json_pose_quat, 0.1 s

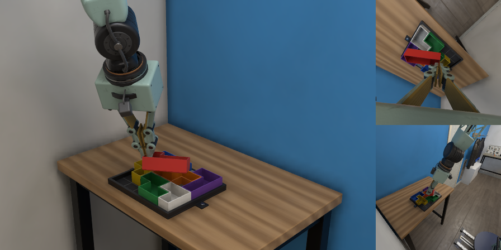R 790 324 116, 35 21 -91, -55 83 -2, 0. Camera 127 -513 607, 64 67 -37, 72 -69 0
{"arm": {"position": [0.790, 0.324, 0.116], "rotation": [0.204, -0.285, 0.935, 0.050], "gripper": 0.000}}

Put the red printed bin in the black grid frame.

{"arm": {"position": [0.787, 0.348, 0.111], "rotation": [0.229, -0.216, 0.949, 0.031]}}
